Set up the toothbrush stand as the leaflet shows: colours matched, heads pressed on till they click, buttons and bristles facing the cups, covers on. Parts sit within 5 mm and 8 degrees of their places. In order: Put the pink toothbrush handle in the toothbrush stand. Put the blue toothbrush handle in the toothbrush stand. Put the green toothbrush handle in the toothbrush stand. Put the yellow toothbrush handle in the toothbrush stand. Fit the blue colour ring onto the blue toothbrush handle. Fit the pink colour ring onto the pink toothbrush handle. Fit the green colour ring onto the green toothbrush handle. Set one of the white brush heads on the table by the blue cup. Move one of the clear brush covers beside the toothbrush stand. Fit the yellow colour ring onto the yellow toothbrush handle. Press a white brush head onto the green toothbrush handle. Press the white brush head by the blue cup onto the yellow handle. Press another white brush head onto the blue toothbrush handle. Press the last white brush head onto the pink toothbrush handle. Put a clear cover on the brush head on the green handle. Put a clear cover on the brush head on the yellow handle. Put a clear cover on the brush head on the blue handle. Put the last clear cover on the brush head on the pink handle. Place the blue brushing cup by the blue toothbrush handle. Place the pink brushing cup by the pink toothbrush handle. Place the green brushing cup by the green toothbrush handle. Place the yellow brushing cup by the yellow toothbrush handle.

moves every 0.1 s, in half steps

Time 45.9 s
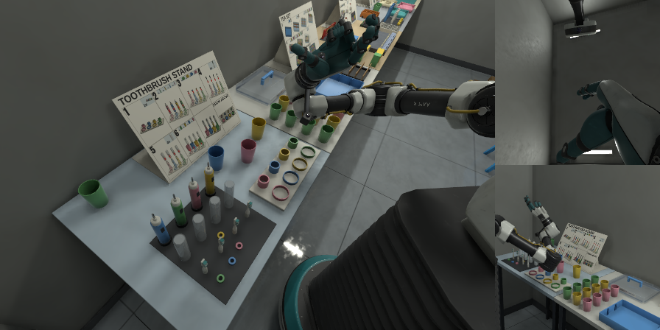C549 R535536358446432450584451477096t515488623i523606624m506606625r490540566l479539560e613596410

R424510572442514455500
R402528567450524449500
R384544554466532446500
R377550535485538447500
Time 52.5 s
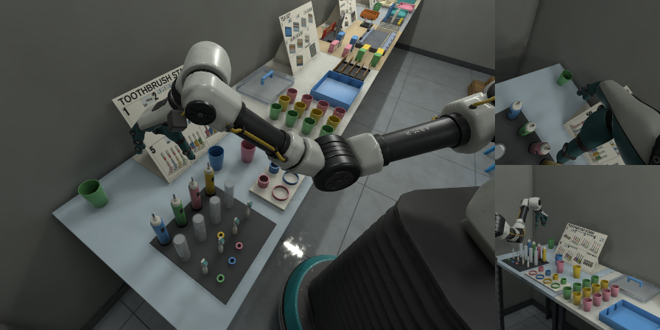C549 R459596342500600500401500515096t515488623i523606624m506606625r490540566l479539560e551589332

R538530503500494500500t500512501i500485501m500488500
R556558510500490500500m500488500
R561570510498486501500t500512500i501489500m500488500
R548574507498488501500t500511500i501489500m500488500
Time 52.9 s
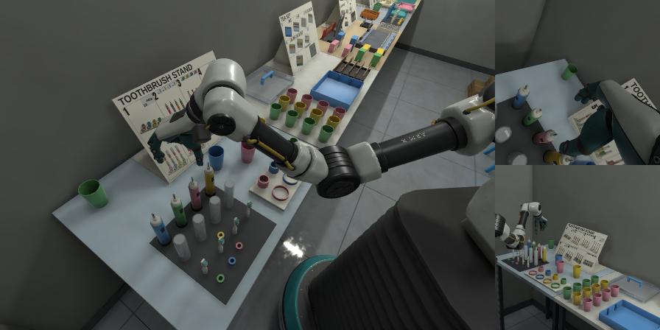C549 R468605344500600500401500510076t515501624i523590625m506593625r490540566l479539560e557600335

R528562502500492500500t500513500i500488500m500488500
R511536499500496500500t500513500i500490500m500488500
Ri499497500m500496500r500500499l500500499
Rt500502500i500498500m500496500r499500500l501500500
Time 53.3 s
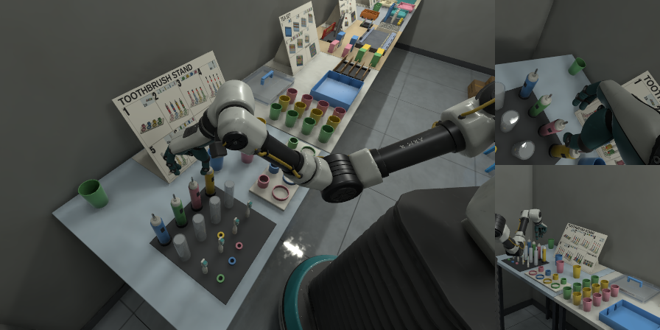C549 R471614344500600500400500506048t515515624i524578626m506579625r490540566l479539559e562607337

Rt500502500i500497500m500497500r500501500
Rt501515498i500490499m500491498r500501498l500500498
R502504499t500506499i500497499m500497499r500500499l500500499
R502520499t500497500i500503500m500502500r500500501l500500501
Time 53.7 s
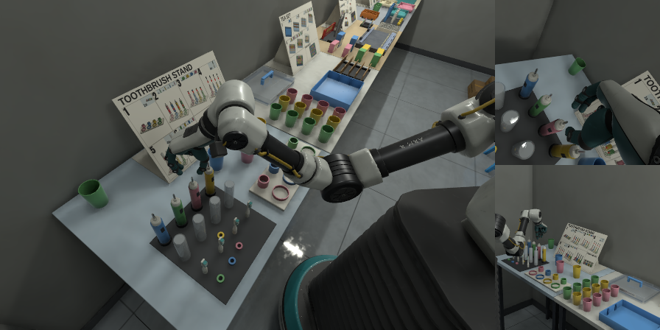C549 R471614344500600499400500506034t516523624i524572625m506573624r490541565l479539558e562607337

R504540498
R504554498r500500501l500500501
R503560496
R501562497
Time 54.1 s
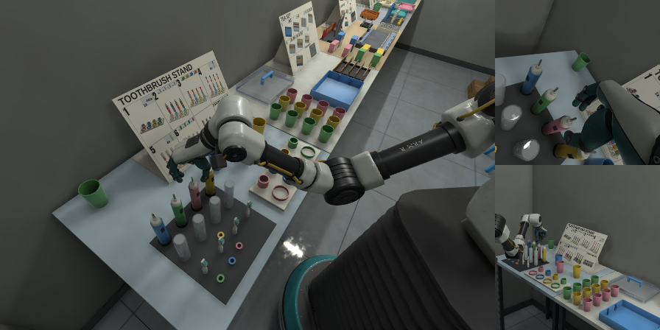C549 R471623344500600500400500506045t515517624i524577625m506577625r490540566l479539560e566611337

R501556497
R502544499
R504528498
R504512498
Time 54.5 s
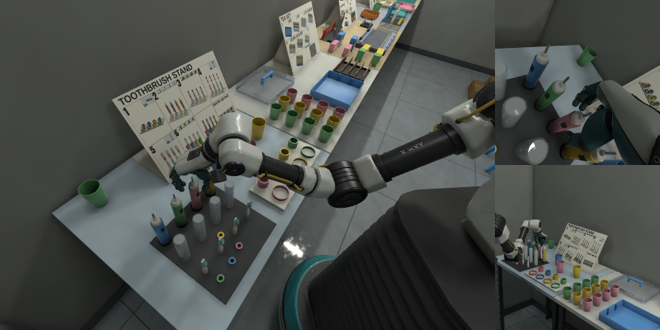C549 R471632344500600500400500506045t515517624i524577625m506577625r490540566l478539560e569614337

hold
hold
Rt500505500i500495500m500496500
hold
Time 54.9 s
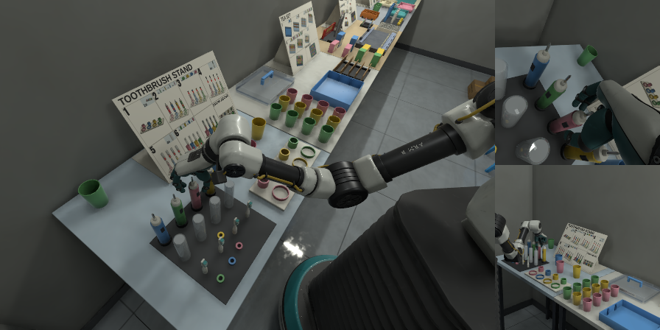C549 R471634344500600500400500506040t515519624i524574625m506575625r490540566l478539560e569614337

Rt500505500i500495500m500496500
Rt500504500i500495500m500496500
Rt500503500i500495500m500496500
Rt500503500i500495500m501496500
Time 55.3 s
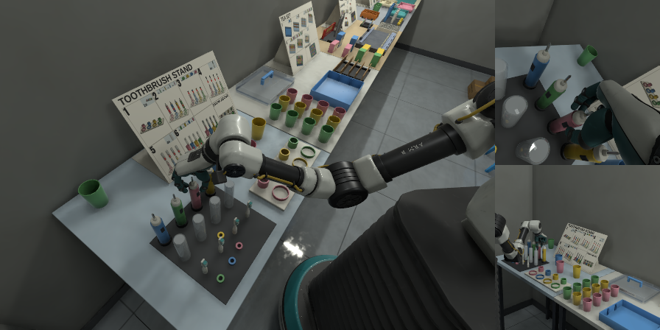C549 R471634344500600500400500506030t515524624i524568625m506570625r490540566l478539560e569614337

Rt500503500i500495500m501496500
Rt500504500i500495500m500496500
Ri500495500m500496500
Rt499499500i500499500m500496500
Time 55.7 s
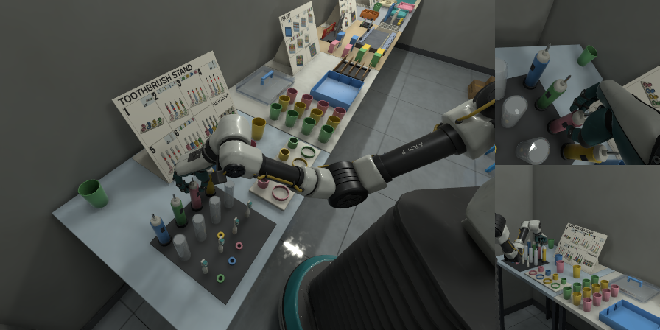C549 R471634344500600500400500506023t515526624i524563626m506565625r490540566l478539560e569614337

Rm500496500
Rt500505499i500497499m500499500
Rt501513497i499494498m500498498r500500497l500500498
Rm500498499l501500497
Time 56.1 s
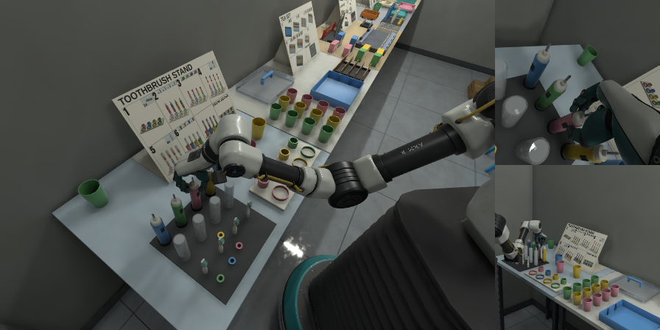C549 R471634344500600500400500506022t515527624i524563625m507565625r490540565l478539559e569614337

Rt501512497i499494498m499496498r500500497
R502492499t501512497i499493498m499495498r500500497l501501497
R502480499i499492498r500500497
R502460499r500500497l500500498
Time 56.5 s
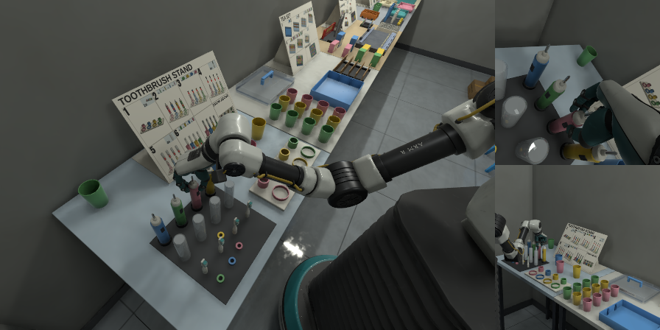C549 R471632344500600499400500506021t515527624i524562625m506564625r490540561l479540555e569614337

R501438497t502513497r500500497l500500498
R502418499502500499500m500495498l500500498
R502398499t502515496i498491497m500494498r500501497l500501498
R504384503t502517496i498490497m500493498l500501498
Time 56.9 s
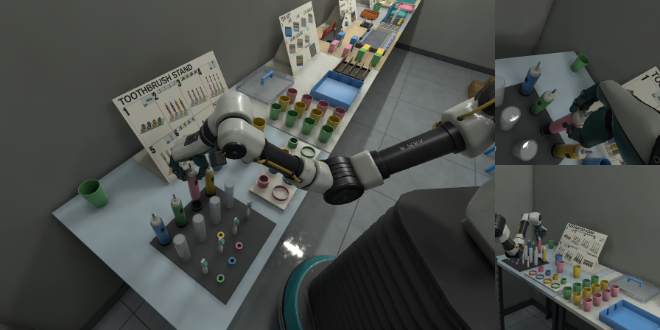C549 R471617345500600500400500506021t515528624i524562625m506564625r490541558l479540553e564609337

R507378510
R513380522r500501499l500501499
R519394538
R526412552
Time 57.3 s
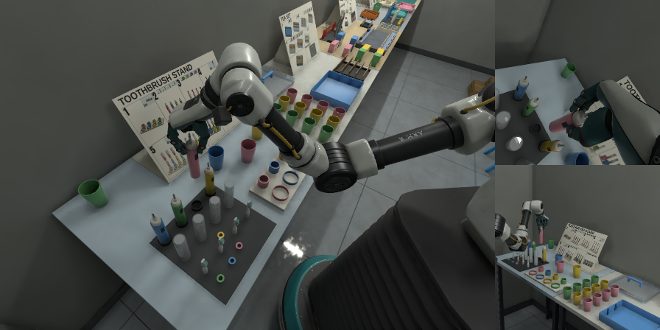C549 R473597350500600500400500506020t515528624i524563626m506564625r490542557l478542551e557600340

R531438567r499501499
R538456580
R547476588
R557488592500498500500
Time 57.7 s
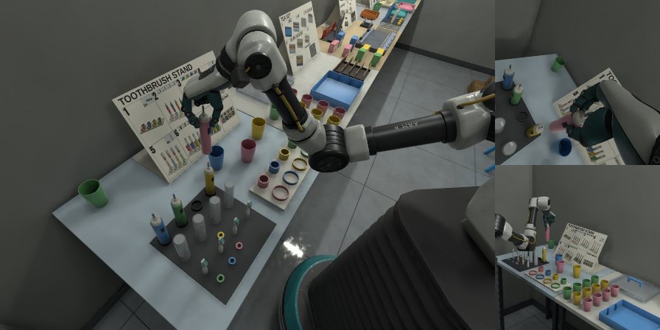C549 R480590365500600500400500506020t515528624i524563626m506564625r490542556l478542551e557598353

R571494579
R584496561
R597494532
R607496509
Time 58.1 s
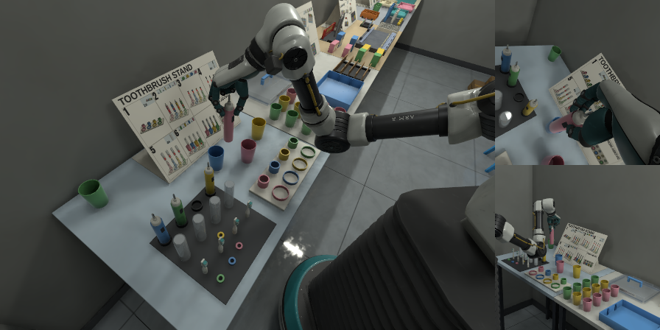C549 R493590376500600500400500505020t515528624i524563626m506564625r490542556l478542551e568602374

R611500485
R608508470
R597524465
R581542466
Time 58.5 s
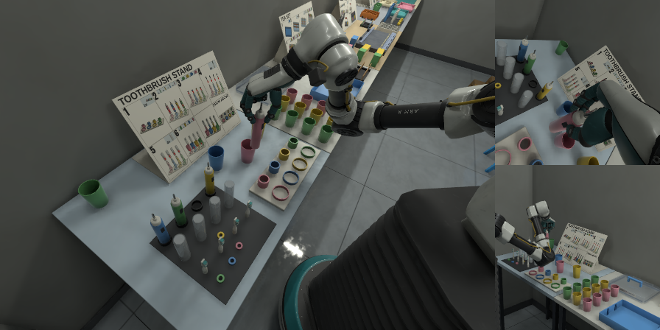C549 R515593371499600501400499505020t515528624i524563626m506564625r490542556l478542551e586603393

R563566470496500497500
R548582476
R531598482
R518600487
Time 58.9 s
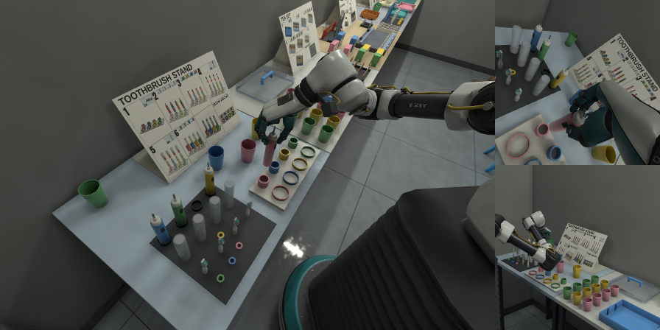C549 R524606368500600500400500505020t515528624i524563626m506564625r490542556l478542551e606598406

R506590490
R502568495
R500536496
hold
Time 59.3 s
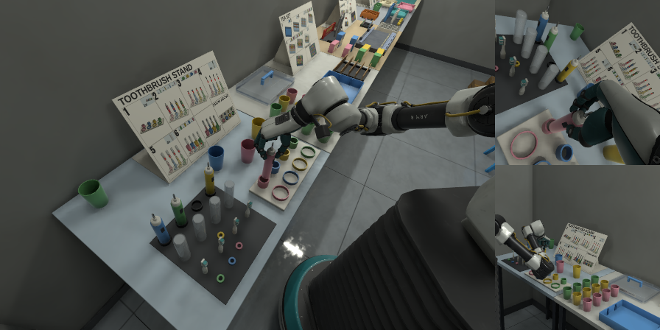C549 R525621368500600499400501505020t515528624i524563626m506564625r490542556l478542551e613609400

hold
hold
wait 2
R498496496t501516495r500501500
R496496496
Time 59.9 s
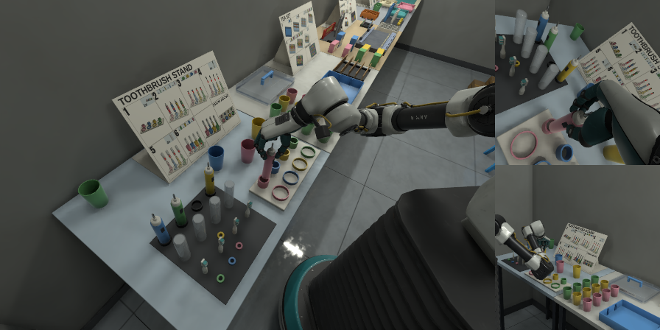C549 R525621368500600499400500505020t515528624i524562626m506564625r490543556l478542551e613610399

hold
R497498495
hold
hold
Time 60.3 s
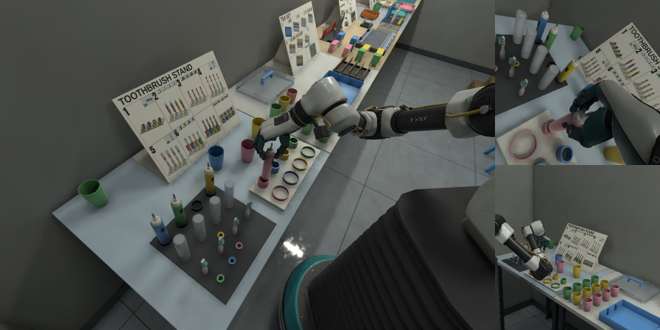C549 R524621367500600499400500505020t515528624i524562626m506564625r490543556l478542551e612611397

hold
R498498496500498500500
R497502495
R497506495501498502500
R497508495
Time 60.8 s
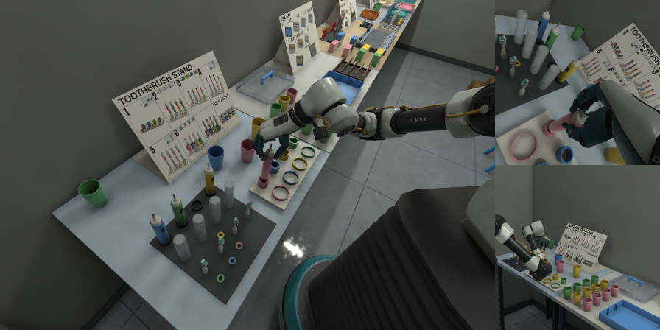C549 R524622367500600499400500504020t515528624i524562626m506564625r490543556l478542551e612612397

R500510496
R501510497
R501510497
R500510496
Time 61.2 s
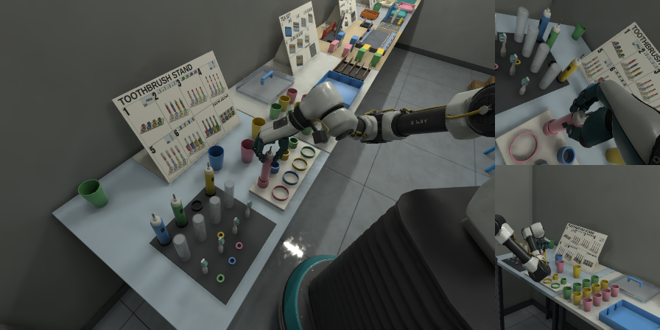C549 R524624367500600500400500504020t515528624i524562626m506564625r490543556l478542551e613614395

R500510496
R500510496
R499510498
R501510497
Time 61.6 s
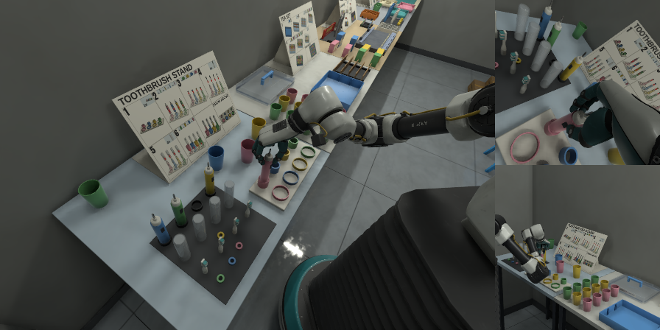C549 R524627367500600500400500504020t515528624i524562626m506564625r490543556l478542551e614616393

R501510497
R500510496
R498510496
R499510498
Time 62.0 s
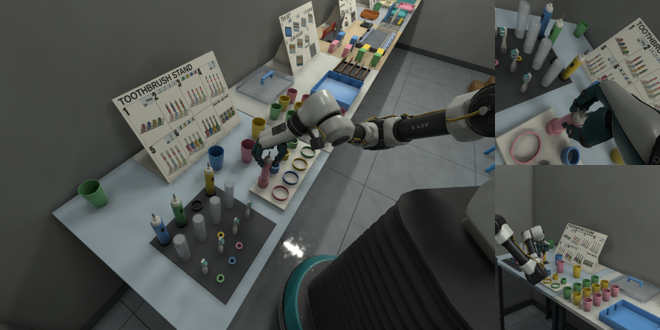C549 R524629367500600500400500504020t515528624i524562626m506564625r490543556l478542551e615618391

R501510497
R501508497
R500504496
hold
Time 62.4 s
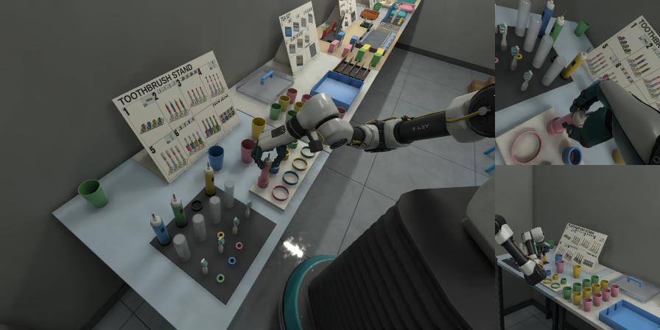C549 R524631367500600500400500504020t515528624i524562626m506564625r490543556l478542551e616619390

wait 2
Rt501510497i499493498m500496498
Rt500502500i500498500m500499500
Rt500499500i500502500m500502500
R501498497t500497500i500504500m500504500
Rt500494500i500509500m500507500r500499501l500500501
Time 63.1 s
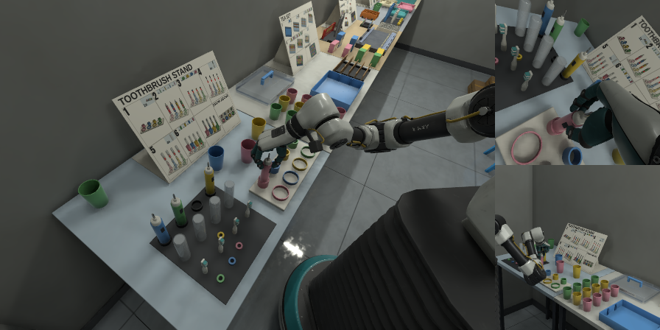C549 R524631367500600500400500504025t515525624i524565626m506566625r490543556l478542551e616619390

Rt500492500i500511500m500508500r500498503l501498503
Rt500496500i500507500r500497504l500499503
Rr500499506l501498505
Rl500500503
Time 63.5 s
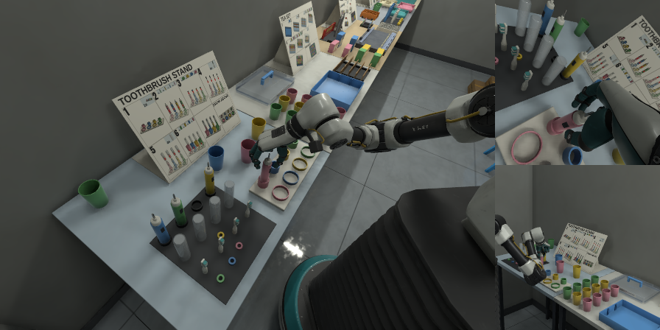C549 R524631367500600500400500504040t515519624i524574626m506574625r490540561l478540555e616619390

Rr500500504l500500503
R501492497t500497500i500503500m500503500l500500502
R499476498r500500502
R499456498r500500502
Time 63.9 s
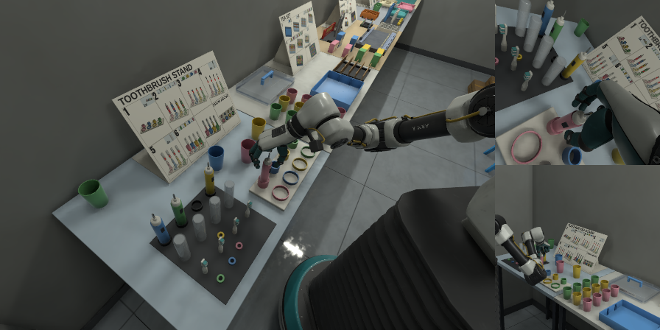C549 R524631367500600500400500504042t515518624i524576626m506576625r490540565l478540558e616618391

R498436496l501500501
R494428492
R477436480
R460452469
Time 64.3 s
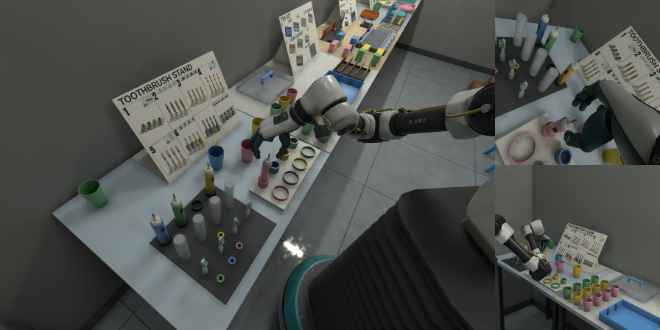C549 R522618367499600500400499504045t515517624i524577626m506577625r490540566l479540559e608614393

R442464455
R431470447
R423476440
R413482434
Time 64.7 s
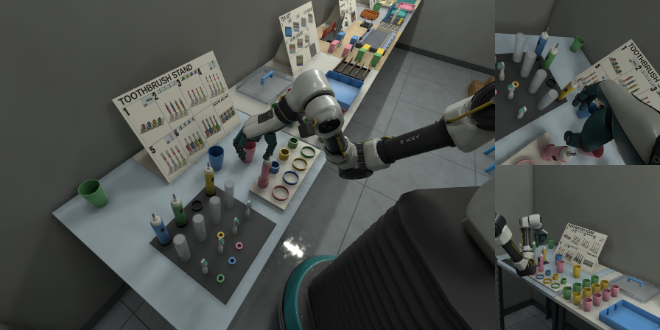C549 R512613359500600499400500504045t515517624i524577626m506577625r490540566l479540559e587623363

R407484430
R403484428
R401484427
R401484427
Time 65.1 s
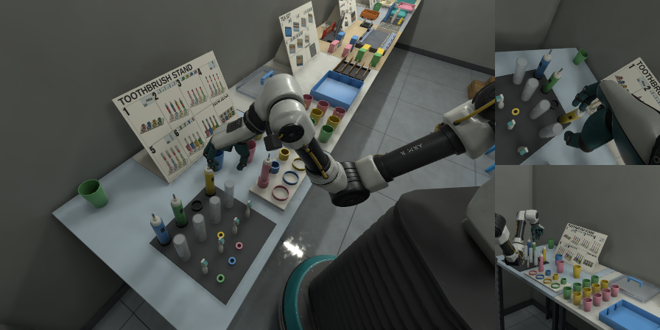C549 R492610345500600499400500504045t515517624i524577626m506577625r490540566l479540559e572617338

R401486427501498502500
R401486427
R401488429501500502500
R401490429
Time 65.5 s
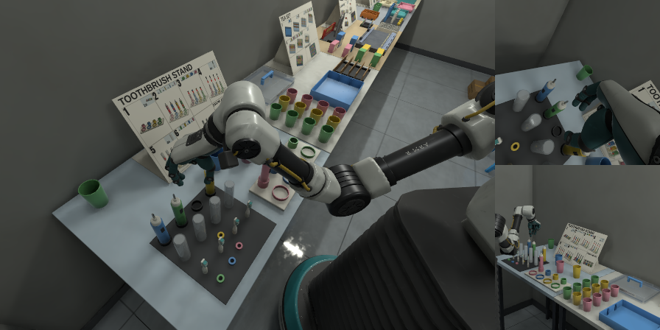C549 R473608331501600499400501503045t515517624i524577626m506577625r490540566l479540559e561604326

R402494430
R408504432
R419514442
R446530460
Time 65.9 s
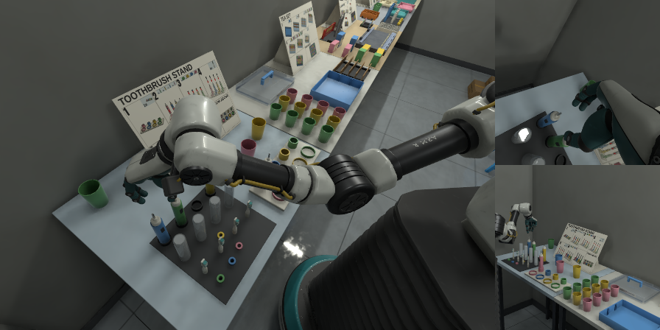C549 R456609319501600500400501503045t515517624i524577626m506577625r490540566l479540559e553589320

R472534480
R491526496
hold
R503500501
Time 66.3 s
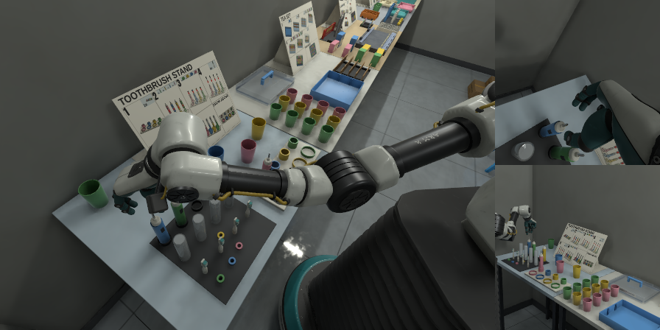C549 R452613316500600500400500503045t515517624i524577626m506577625r490540566l479540559e552587319

hold
hold
R503506501
R504522503
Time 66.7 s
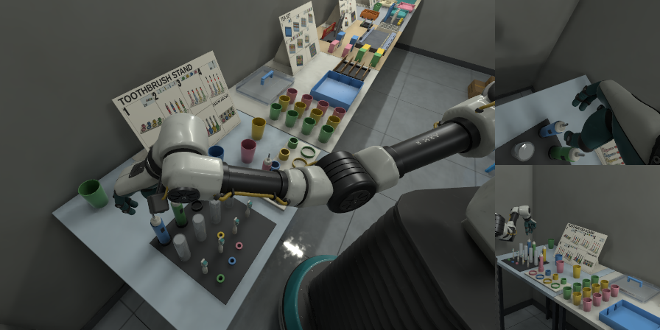C549 R452614316500600500400500503045t515517624i524577626m506577625r490540566l479540559e553587319

R505542502
R504556500
R504564500
R504564500
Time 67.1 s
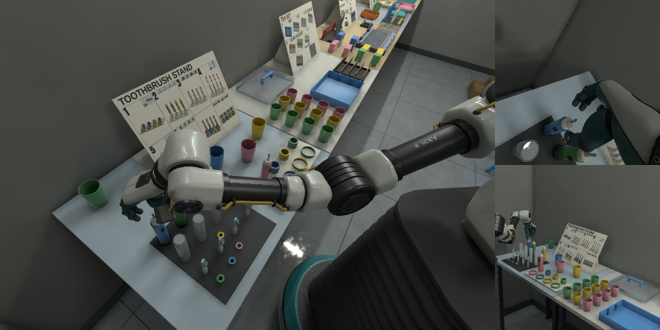C549 R452624317500600500400500503045t515517624i524577626m506577625r490540566l479540559e554591320

R504556498
R504544498
R502526499
hold
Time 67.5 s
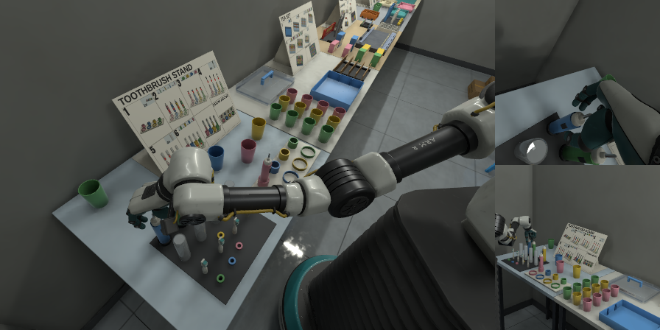C549 R452633317500600500400500503045t515517624i524577626m506577625r490540566l479540559e556594320

hold
R504496498t500501500i500497499m500499500
Rt500505500i500494499m500495500
hold
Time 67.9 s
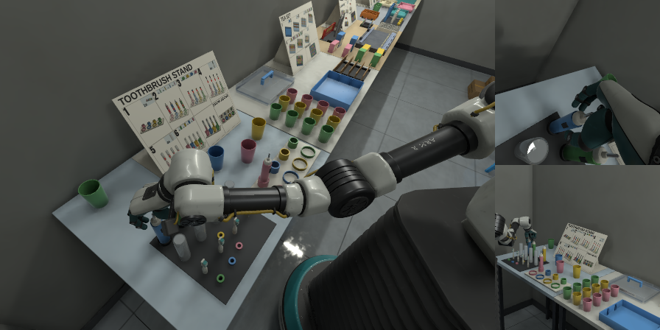C549 R452634317500600500400500503039t515519624i524573625m506574625r490540566l479540559e556594320

Rt500505500i500496500m500495500
Rt500504500i500496500m500495500
Rt500504500m500495500
Rt500504500i500496500m500495500
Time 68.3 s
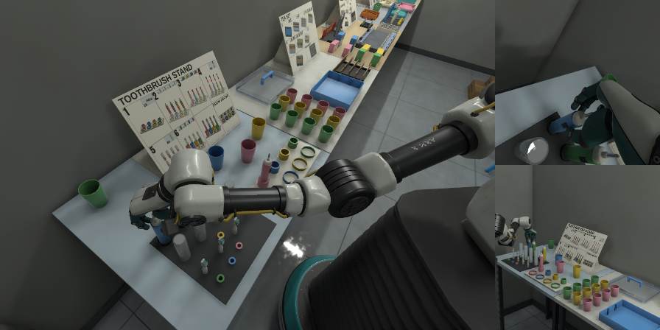C549 R452634317500600500400500503030t515524624i524569625m506569625r490540566l479540559e556594320

Rt500504500i500497500m500495500
Rt500505500i500497500m500495500
Rt500502500i500496500m500495500
Rt500499500m500501500
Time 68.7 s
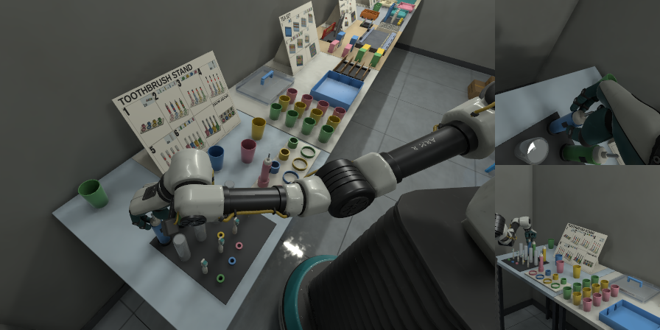C549 R452634317500600500400500503023t515526625i524564625m506564626r490540566l479540559e556594320

Ri500496500
Ri500496500
Rt500508499i499499500m500496499r500500499
Rt501513497i499498499m500493498r500500497l500500498
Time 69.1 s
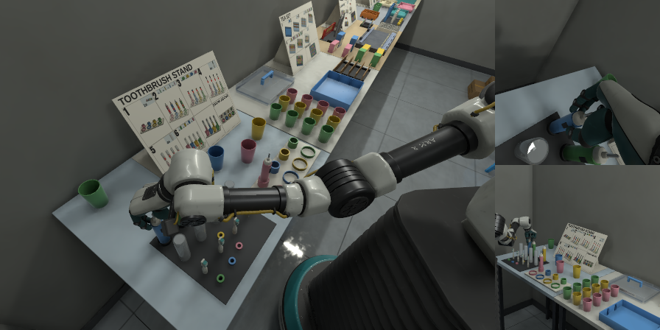C549 R452634317500600500400500503022t515526625i524563626m506564625r490540566l479540559e556594320

Rt501513497
Rt501512497i499495498m500494498r500500497l501500497
Rt501512497i499494498r500500497
R504496500r500500497l501501498
R505496502r500500497l500500498
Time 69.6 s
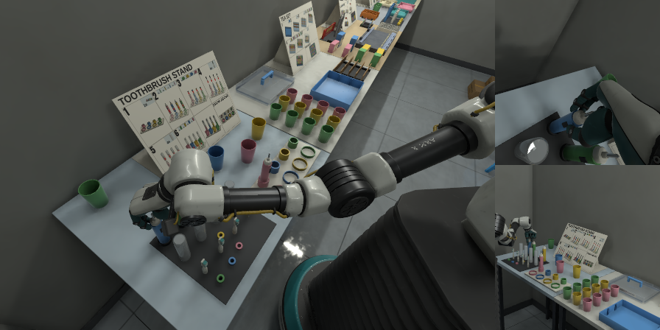C549 R452634317500600500400500503021t515528624i524563625m506564625r490540562l479540556e556594320

Rr500500497l500500498
hold
Rr500501497l500501498
hold
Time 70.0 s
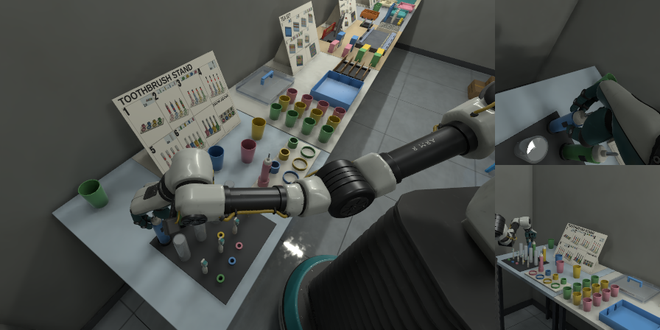C549 R453634317500600500400500503021t515528624i524563625m506564625r490541558l479541553e556595321

R504494498
R504482498r500501499l500501499
R504466498
R500446500
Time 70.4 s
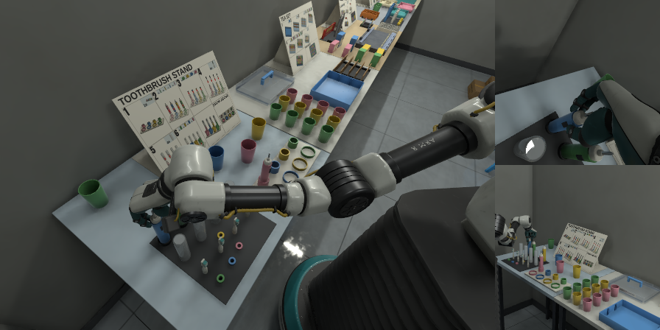C549 R453632317500600500400500503021t515528624i524563625m506564625r490542557l478542552e556595321

R496436506r499501499l500500499
R486446530500498500500t501514496i499494498m500493497
R474466556t501516496i499493498m500492497r500501499
R478490576502496499500t501517495i499492498m500491497
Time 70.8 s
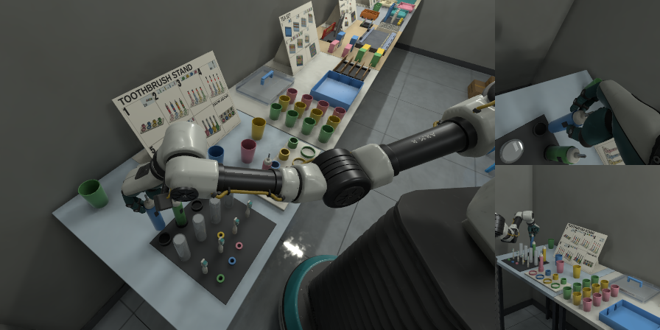C549 R449623324500600500400500502021t515528624i524563625m506564625r490543556l478542551e553589323

R493504584500496500500r500501500
R523512582500496500500
R552514577500496500500m499491496
R562512561
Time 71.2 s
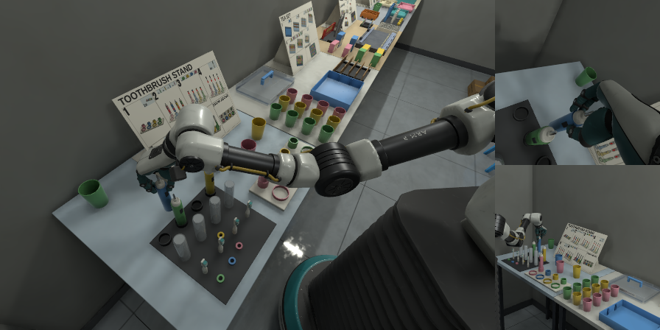C549 R454625340500600500400500500020t515528624i524563625m506564625r490543556l478542551e554594333

R555508542501496502500
R535502520
hold
hold
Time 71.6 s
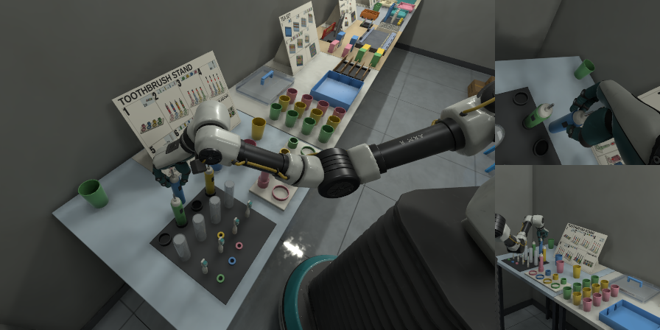C549 R459626344499600500400499498020t515528624i524563625m506564625r490543556l478542551e559603337

hold
R502496499
hold
B500501490
B499502474
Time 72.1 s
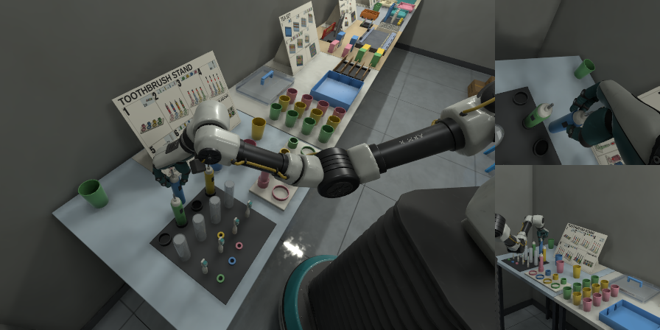C549 R460627345500600500400500499020t515528624i524563625m506564625r490543556l478542551e559603338

B498503457
B498504449
B499504451
B499503465
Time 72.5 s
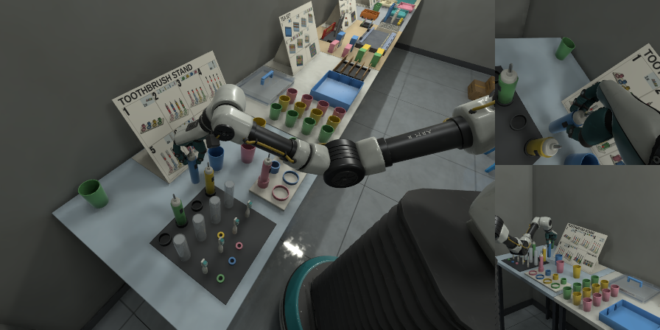C549 R469626366500600500401500512020t515528624i524563625m506564625r490543556l478542551e566603346

B499501483
hold
hold
hold
